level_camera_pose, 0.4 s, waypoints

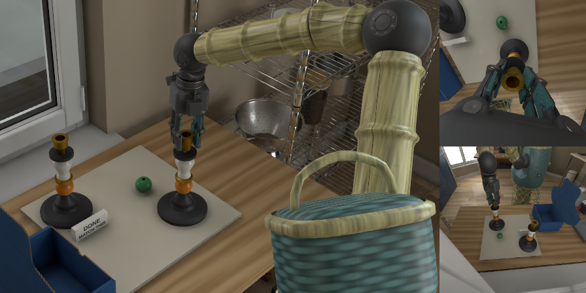R -13 945 1280, -2 100 -3, 94 3 34, 35. Camera 1191, 4 60 80, 100 -7 0
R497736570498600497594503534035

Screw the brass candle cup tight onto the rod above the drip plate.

R497738570498600497594503534025
